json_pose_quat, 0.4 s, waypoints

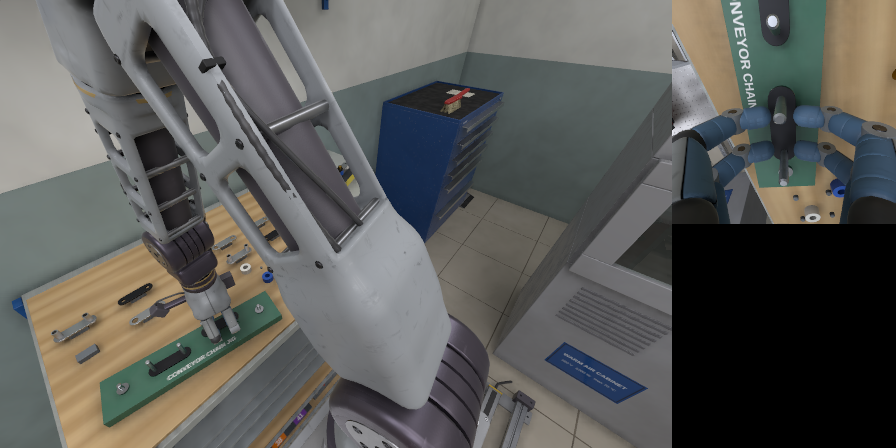R 635 60 55, 0 0 -100, 98 -22 0, 18, tips 18 -18 130, 18 16 130, -18 17 130, -18 -17 131. Base. Camera 242 127 604, 51 -57 -65, -74 -67 0
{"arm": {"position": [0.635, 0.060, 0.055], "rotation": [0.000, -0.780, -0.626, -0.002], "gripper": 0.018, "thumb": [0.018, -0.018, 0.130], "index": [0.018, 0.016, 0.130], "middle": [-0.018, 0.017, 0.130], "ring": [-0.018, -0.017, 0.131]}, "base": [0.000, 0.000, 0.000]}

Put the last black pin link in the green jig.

{"arm": {"position": [0.634, 0.058, 0.044], "rotation": [-0.001, -0.780, -0.626, 0.000], "gripper": 0.004, "thumb": [0.018, -0.012, 0.127], "index": [0.018, 0.006, 0.124], "middle": [-0.018, 0.006, 0.125], "ring": [-0.018, -0.005, 0.124]}, "base": [0.000, 0.001, 0.000]}
